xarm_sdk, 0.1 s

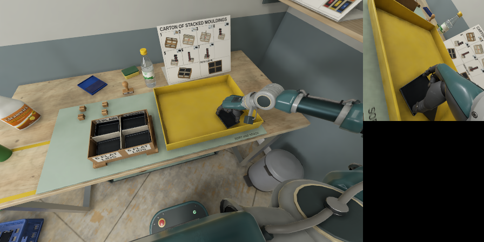R 450 -336 39, 7 -11 -99, 77 64 -2, 56, tips 12 -4 125, 19 91 127, 6 43 75, -10 40 66, -21 39 60. Base. Camera 121 -24 578, 55 -14 -82, -26 -97 0
arm.set_servo_cartesian([449.6, -335.8, 39.0, -178.8, 7.4, 129.6])
arm.set_gripper_position(496)
arm.move_thumb(12.4, -3.8, 124.7)
arm.move_index(18.7, 91.1, 126.6)
arm.move_middle(6.2, 43.4, 74.6)
arm.move_ring(-9.9, 40.2, 66.4)
arm.move_little(-21.0, 38.9, 59.5)
base.move(0.0, 0.0, 0.0)

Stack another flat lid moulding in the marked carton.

arm.set_servo_cartesian([448.8, -335.0, 44.6, -178.8, 7.5, 129.6])
arm.set_gripper_position(603)
arm.move_thumb(12.4, -9.0, 123.8)
arm.move_index(19.7, 99.3, 125.6)
arm.move_middle(6.5, 43.4, 74.6)
arm.move_ring(-9.9, 40.2, 66.8)
arm.move_little(-20.8, 38.9, 59.4)
